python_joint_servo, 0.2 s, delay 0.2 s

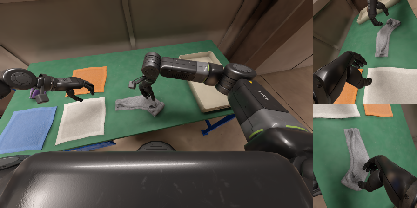R joints 73 13 -84 98 67 -84 35, 378 38 912, -29 -31 -90, 61 67 -43, 40, tips 15 19 125, 21 74 126, 4 74 125, -12 75 121, -28 76 110. L joints 26 94 -41 116 107 -42 -34, 362 366 951, 0 -1 -100, -69 72 0, 46, tips 15 -16 124, 21 -77 125, 4 -77 125, -13 -78 122, -28 -80 109. Torso joints 332. Base. Head 0 60. Camera 65 3 1406, 48 0 -88, 0 -100 0
right.servo_j([1.281, 0.234, -1.463, 1.702, 1.165, -1.472, 0.618])
right.gripper.move(0.040)
right.move_thumb(0.015, 0.019, 0.125)
right.move_index(0.021, 0.074, 0.126)
right.move_middle(0.004, 0.074, 0.125)
right.move_ring(-0.012, 0.075, 0.121)
right.move_little(-0.028, 0.076, 0.110)
left.servo_j([0.461, 1.635, -0.710, 2.016, 1.864, -0.728, -0.586])
left.gripper.move(0.046)
left.move_thumb(0.015, -0.016, 0.124)
left.move_index(0.021, -0.077, 0.125)
left.move_middle(0.004, -0.077, 0.125)
left.move_ring(-0.013, -0.078, 0.122)
left.move_little(-0.028, -0.080, 0.109)
torso.move(0.332)
base.move(0.000, 0.000, 0.000)
head.move(0.000, 1.051)

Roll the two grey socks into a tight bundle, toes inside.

right.servo_j([1.278, 0.317, -1.443, 1.786, 1.153, -1.440, 0.590])
right.move_thumb(0.015, 0.020, 0.125)
left.servo_j([0.473, 1.595, -0.690, 2.014, 1.851, -0.779, -0.605])
left.move_thumb(0.015, -0.017, 0.124)
left.move_little(-0.027, -0.080, 0.109)
